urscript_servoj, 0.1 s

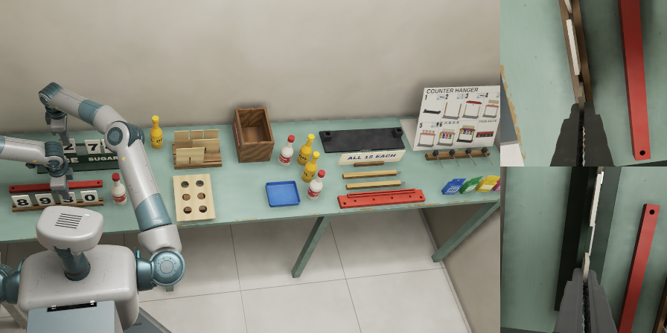R joints 112 -10 -122 49 -50 79 -40, 706 103 145, 0 0 -100, -100 0 0, 4. L joints 119 25 -123 119 -75 62 -8, 506 106 77, 0 0 -100, 100 0 0, 4. Torso joints 597. Base. Camera -520 -216 1699, 55 -20 -81, -16 -98 13
servoj([1.9476, -0.1799, -2.1347, 0.8623, -0.8747, 1.3855, -0.7061]) # right
rq_move(248) # right
servoj([2.0761, 0.4443, -2.1416, 2.0801, -1.3070, 1.0765, -0.1333]) # left
rq_move(248) # left
set_torso([0.597])
set_base([0.000, 0.000, 0.0000])

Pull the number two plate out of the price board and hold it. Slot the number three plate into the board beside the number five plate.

servoj([1.9984, -0.1904, -2.0986, 0.7940, -0.8527, 1.4820, -0.7380]) # right
rq_move(255) # right
servoj([2.0751, 0.4448, -2.1412, 2.0796, -1.3041, 1.0772, -0.1362]) # left
rq_move(255) # left
